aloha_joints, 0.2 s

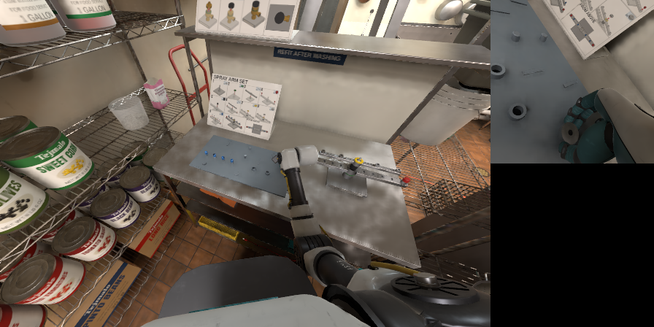R joints 20 6 91 5 -74 0, 551 -266 904, 0 0 -100, 100 0 0, 25, tips 15 27 124, 24 66 125, 6 66 125, -9 40 63, -21 39 57. Torso joints 425. Base. Camera 71 -14 1525, 65 -8 -76, -13 -99 0
[0.356, 0.096, 1.592, 0.089, -1.297, 0.005, 0.26, 0.015, 0.027, 0.124, 0.024, 0.066, 0.125, 0.006, 0.066, 0.125, -0.009, 0.040, 0.063, -0.021, 0.039, 0.057, 0.425, 0.000, 0.000, 0.000]

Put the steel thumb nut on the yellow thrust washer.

[0.373, 0.099, 1.635, 0.091, -1.355, 0.009, 0.10, 0.017, 0.040, 0.121, 0.023, 0.058, 0.123, 0.006, 0.059, 0.122, -0.009, 0.040, 0.061, -0.020, 0.040, 0.055, 0.425, 0.000, 0.000, 0.000]
